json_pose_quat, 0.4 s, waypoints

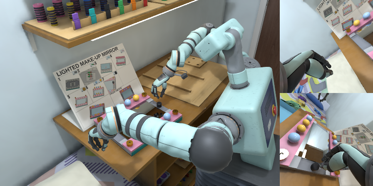R 472 -12 87, 0 0 -100, 64 77 -1, 4, tips 13 31 105, 17 48 106, 3 48 105. L 464 428 137, 0 0 -100, -100 -8 0, 5, tips 13 -31 104, 18 -48 105, 3 -48 105. Base. Camera 10 830 754, 47 -68 -56, -84 -54 -5
{"right": {"position": [0.472, -0.012, 0.087], "rotation": [0.001, -0.341, -0.940, 0.003], "gripper": 0.004, "thumb": [0.013, 0.031, 0.105], "index": [0.017, 0.048, 0.106], "middle": [0.003, 0.048, 0.105]}, "left": {"position": [0.464, 0.428, 0.137], "rotation": [0.001, -0.737, 0.676, -0.001], "gripper": 0.005, "thumb": [0.013, -0.031, 0.104], "index": [0.018, -0.048, 0.105], "middle": [0.003, -0.048, 0.105]}, "base": [0.000, 0.000, 0.000]}

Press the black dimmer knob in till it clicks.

{"right": {"position": [0.472, -0.012, 0.099], "gripper": 0.007, "thumb": [0.013, 0.028, 0.105], "index": [0.017, 0.051, 0.106], "middle": [0.003, 0.050, 0.105]}, "left": {"index": [0.018, -0.049, 0.105]}}
